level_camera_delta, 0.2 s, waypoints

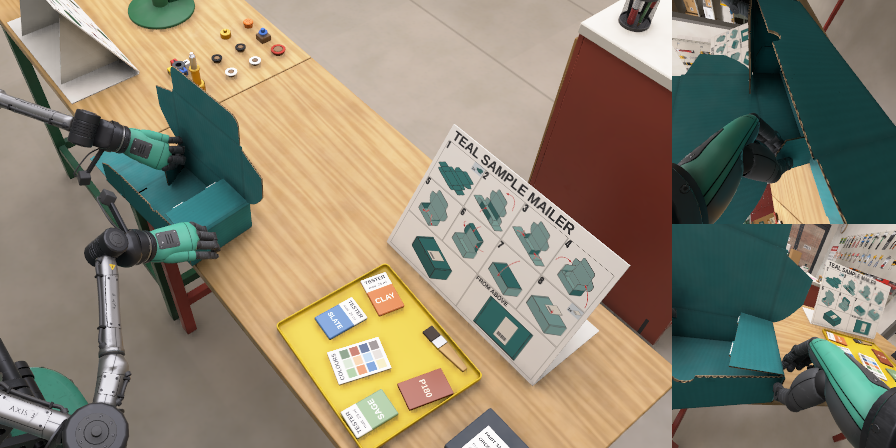R -291 1155 843, 7 92 38, 94 -19 30, 26, tips 16 34 122, 20 73 125, 4 77 124, -12 90 122, -28 91 108. L -361 1171 1094, 31 73 61, -88 -3 48, 0, tips 14 -39 124, 20 -51 126, 5 -50 124, -13 -48 122, -28 -50 109. Base. Camera 2048, 0 79 61, 100 0 0

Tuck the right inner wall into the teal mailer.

R502501505500500500536t498472502i501513501m500508501r500497500l500497501 L500509500500500500501t504473488i499517492m500509495r501504498l494498501 B500500500
